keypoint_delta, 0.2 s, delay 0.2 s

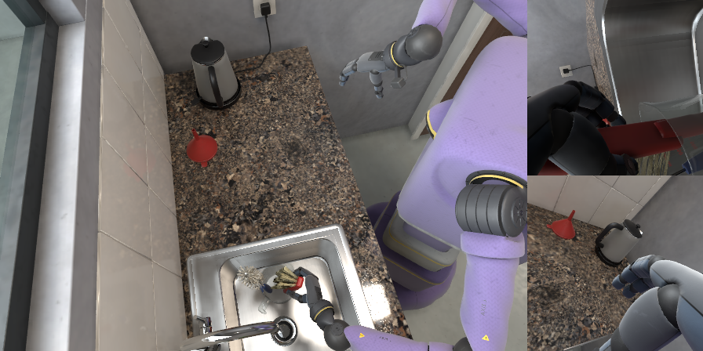R 207 719 605, 0 100 0, -83 0 55, 83, tips 17 -11 104, 26 92 107, 7 92 107. L 9 1029 150, -80 55 25, -27 5 -96, 28, tips 17 -16 106, 26 -60 106, 7 -60 106. Camera 1971, -7 90 44, 100 7 0

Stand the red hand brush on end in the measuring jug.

R500500500 L499503499505499514497501485t506466488i500522491m500512496
